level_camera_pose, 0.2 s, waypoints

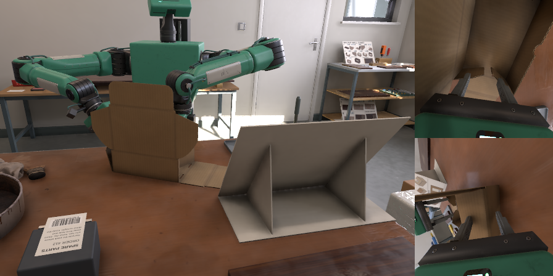R -289 379 933, 62 74 -26, -73 67 14, 56. L -78 381 875, -1 100 -2, 18 2 98, 63. Base. Camera 1246, 1 37 93, 100 -2 0
R428595483562574474427567514056 L481595469499600498518502598063 B500500500

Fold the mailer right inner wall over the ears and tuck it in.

R429596482548584473417553516047 L481598469499600500518501598064
